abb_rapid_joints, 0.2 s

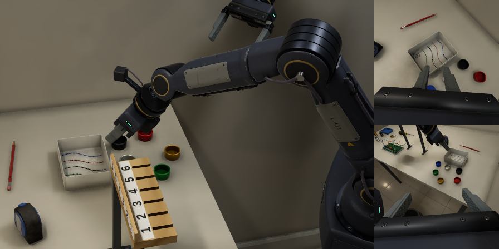R joints -2 20 0 98 39 56 84, 491 -71 243, 17 78 -60, 97 -24 -4, 110. L joints 0 33 -3 91 144 -23 20, 635 255 131, 58 0 -81, 0 -100 0, 30. Torso joints 463. Camera 103 1207 992, 28 -74 -60, -91 -41 7
T_ROB_R: MoveAbsJ [-2.4,20.2,-0.2,98.0,38.9,55.9,84.2], vmax, fine, tool0;
T_ROB_R: g_MoveTo 110.0;
T_ROB_L: MoveAbsJ [-0.2,32.7,-3.3,90.7,144.2,-22.7,20.5], vmax, fine, tool0;
T_ROB_L: g_MoveTo 30.0;
Set_torso [462.6];

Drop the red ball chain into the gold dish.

T_ROB_R: MoveAbsJ [-2.4,20.1,-0.2,98.0,38.9,56.0,84.3], vmax, fine, tool0;
T_ROB_L: MoveAbsJ [5.2,41.3,5.6,78.4,143.1,-36.1,19.6], vmax, fine, tool0;
